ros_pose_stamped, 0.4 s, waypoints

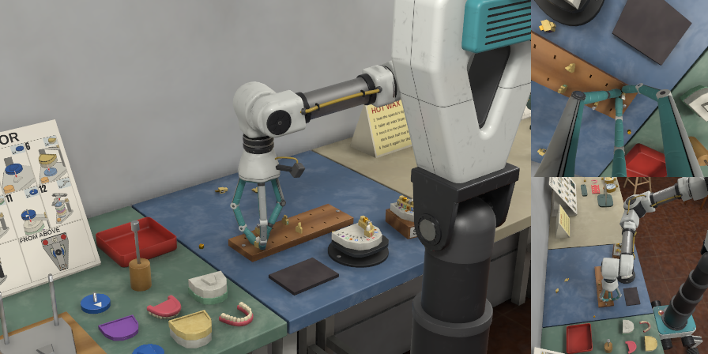R 498 16 29, -1 -1 -100, -2 100 -1, 6, tips 0 -2 198, 12 5 199, -12 5 199. Base. Camera -753 878 869, 74 -52 -42, -58 -82 -1
pose: {position: {x: 0.4979, y: 0.0164, z: 0.0288}, orientation: {x: 0.012, y: -1.000, z: 0.003, w: 0.004}}
gripper: {position: 0.0061}
thumb: {thumb_x: 0.0000, thumb_y: -0.0024, thumb_z: 0.1980}
index: {index_x: 0.0119, index_y: 0.0055, index_z: 0.1989}
middle: {middle_x: -0.0116, middle_y: 0.0054, middle_z: 0.1994}
base: {forward: 0.0000, left: 0.0000, turn_left: 0.000}

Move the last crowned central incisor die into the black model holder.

pose: {position: {x: 0.4979, y: 0.0165, z: 0.0318}, orientation: {x: 0.012, y: -1.000, z: 0.003, w: 0.004}}
gripper: {position: 0.0000}
thumb: {thumb_x: 0.0000, thumb_y: 0.0014, thumb_z: 0.1967}
index: {index_x: 0.0020, index_y: 0.0023, index_z: 0.1959}
middle: {middle_x: -0.0007, middle_y: 0.0022, middle_z: 0.1962}
base: {forward: 0.0000, left: -0.0001, turn_left: 0.000}
